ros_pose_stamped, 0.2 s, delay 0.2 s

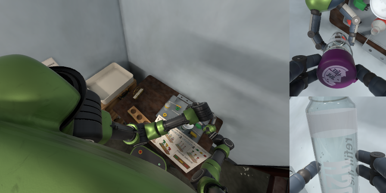R 588 -205 289, 79 55 27, 28 -71 64, 49, tips 0 -33 145, 12 33 146, -12 33 146. L 529 -147 377, 55 -46 -70, 4 85 -53, 43, tips 0 30 145, 12 -30 145, -12 -30 146. Base. Camera 93 32 1043, 45 26 -86, 50 -87 0
right_pose: {position: {x: 0.5884, y: -0.2045, z: 0.2887}, orientation: {x: 0.475, y: 0.375, z: 0.795, w: 0.045}}
right_gripper: {position: 0.0485}
right_thumb: {thumb_x: 0.0000, thumb_y: -0.0329, thumb_z: 0.1446}
right_index: {index_x: 0.0115, index_y: 0.0327, index_z: 0.1459}
right_middle: {middle_x: -0.0115, middle_y: 0.0328, middle_z: 0.1463}
left_pose: {position: {x: 0.5288, y: -0.1471, z: 0.3767}, orientation: {x: -0.060, y: 0.919, z: -0.271, w: 0.280}}
left_gripper: {position: 0.0426}
left_thumb: {thumb_x: 0.0000, thumb_y: 0.0299, thumb_z: 0.1446}
left_index: {index_x: 0.0115, index_y: -0.0299, index_z: 0.1451}
left_middle: {middle_x: -0.0115, middle_y: -0.0296, middle_z: 0.1461}
base: {forward: 0.0000, left: 0.0000, turn_left: 0.000}

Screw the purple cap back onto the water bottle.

right_pose: {position: {x: 0.5867, y: -0.2031, z: 0.2916}, orientation: {x: 0.471, y: 0.378, z: 0.796, w: 0.045}}
right_gripper: {position: 0.0340}
right_thumb: {thumb_x: 0.0000, thumb_y: -0.0037, thumb_z: 0.1349}
right_index: {index_x: 0.0115, index_y: 0.0109, index_z: 0.1401}
right_middle: {middle_x: -0.0115, middle_y: 0.0092, middle_z: 0.1402}
left_pose: {position: {x: 0.5332, y: -0.1474, z: 0.3721}, orientation: {x: 0.348, y: 0.858, z: -0.119, w: 0.358}}
left_gripper: {position: 0.0279}
left_thumb: {thumb_x: 0.0000, thumb_y: 0.0040, thumb_z: 0.1362}
left_index: {index_x: 0.0115, index_y: -0.0091, index_z: 0.1402}
left_middle: {middle_x: -0.0115, middle_y: -0.0060, middle_z: 0.1384}
